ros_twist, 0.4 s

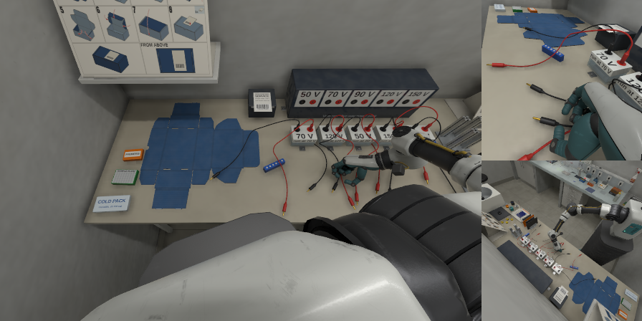R 213 -480 25, -23 41 -88, 87 49 0, 10, tips 18 29 107, 18 65 108, 6 44 74, -10 40 66, -21 39 59. Base. Head -20 60. Camera 53 -30 714, 46 -17 -87, -34 -94 0

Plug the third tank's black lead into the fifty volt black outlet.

twist: {linear: {x: -0.018, y: 0.037, z: -0.027}, angular: {x: 0.00, y: 0.00, z: 0.22}}
gripper: {position: 0.010}
thumb: {thumb_x: 0.000, thumb_y: 0.000, thumb_z: 0.000}
index: {index_x: 0.000, index_y: 0.000, index_z: 0.000}
middle: {middle_x: 0.000, middle_y: 0.000, middle_z: 0.000}
ring: {ring_x: 0.000, ring_y: 0.000, ring_z: 0.000}
little: {little_x: 0.000, little_y: 0.000, little_z: 0.000}
cmd_vel: {linear: {x: 0.000, y: 0.000}, angular: {z: 0.000}}
head: {pan: 0.00, tilt: 0.00}
